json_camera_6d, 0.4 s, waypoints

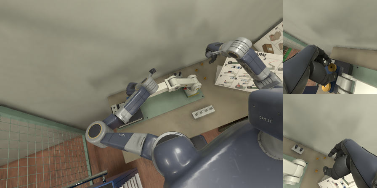R 392 -207 805, 12 39 91, -18 -90 40, 19, tips 14 23 124, 15 71 126, 7 43 74, -9 40 66, -22 39 59. L -32 -10 868, 13 39 91, 90 35 -27, 18, tips 15 -24 124, 15 -71 125, 6 -43 74, -10 -41 66, -21 -39 59. Base. Camera 1065, -13 -39 -91
{"right": {"position": [0.392, -0.207, 0.805], "rotation": [-0.976, 0.213, 0.042, -0.178, -0.897, 0.404], "gripper": 0.019, "thumb": [0.014, 0.023, 0.124], "index": [0.015, 0.071, 0.126], "middle": [0.007, 0.043, 0.074], "ring": [-0.009, 0.040, 0.066], "little": [-0.022, 0.039, 0.059]}, "left": {"position": [-0.032, -0.010, 0.868], "rotation": [0.421, -0.854, 0.304, 0.898, 0.346, -0.271], "gripper": 0.018, "thumb": [0.015, -0.024, 0.124], "index": [0.015, -0.071, 0.125], "middle": [0.006, -0.043, 0.074], "ring": [-0.010, -0.041, 0.066], "little": [-0.021, -0.039, 0.059]}, "base": [0.000, 0.000, 0.000]}

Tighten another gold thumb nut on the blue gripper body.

{"right": {"position": [0.392, -0.208, 0.806], "rotation": [-0.976, 0.217, 0.031, -0.186, -0.893, 0.410], "gripper": 0.019, "thumb": [0.014, 0.024, 0.124], "index": [0.015, 0.071, 0.126], "middle": [0.006, 0.043, 0.074], "ring": [-0.009, 0.040, 0.065], "little": [-0.021, 0.039, 0.059]}, "left": {"position": [-0.033, -0.011, 0.869], "rotation": [0.423, -0.853, 0.306, 0.897, 0.347, -0.273], "gripper": 0.013, "thumb": [0.015, -0.028, 0.124], "index": [0.015, -0.068, 0.125], "middle": [0.006, -0.043, 0.074], "ring": [-0.010, -0.041, 0.066], "little": [-0.021, -0.039, 0.059]}, "base": [0.000, 0.000, 0.000]}
